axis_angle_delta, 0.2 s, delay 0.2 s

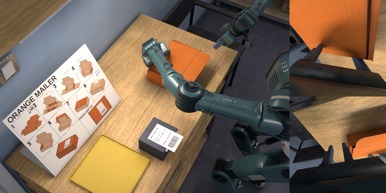R 412 -168 106, 46 0 -89, 0 100 0, 28. L 611 24 69, 9 -51 -85, 51 76 -40, 91. Base. Camera 160 909 1143, 30 -51 -81, -86 -51 0

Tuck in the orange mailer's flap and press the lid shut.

right position: -3.3 6.5 -1.6; rotation: 0.28 0.93 -0.22 14.3; gripper: 6.0
left position: 0.3 0.0 -0.7; rotation: 0.99 -0.08 0.12 4.3; gripper: 9.0
